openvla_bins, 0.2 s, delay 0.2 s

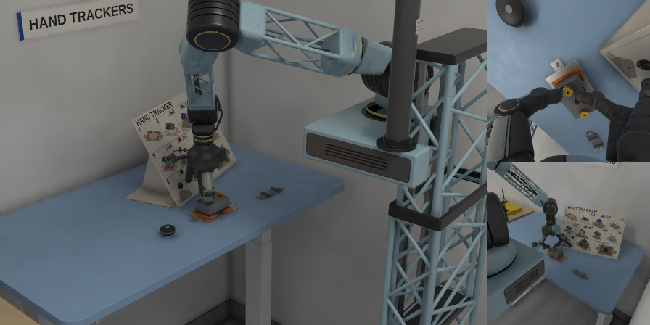R -114 105 2095, 0 93 37, -22 -37 90, 21, tips 0 -23 158, 30 125 157, 0 21 160, -30 124 157. Base. Camera 1791, 0 -93 -38

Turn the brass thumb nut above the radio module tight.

128 128 128 128 136 131 18 128 127 128 128 128 128 128 126 128 128 128 128 128 128 128
